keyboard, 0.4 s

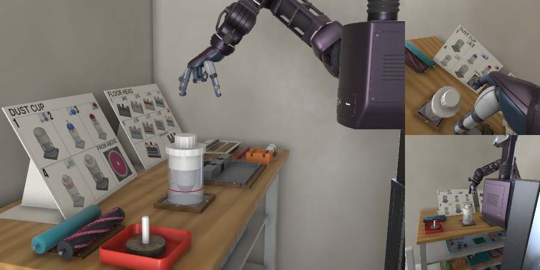R -5 89 1106, 0 100 -1, -95 0 31, 81, tips 13 -7 104, 20 86 105, 5 86 105, -8 34 55, -18 33 50. Base. Camera 381, 0 18 98, 100 0 0

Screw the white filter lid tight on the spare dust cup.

esc
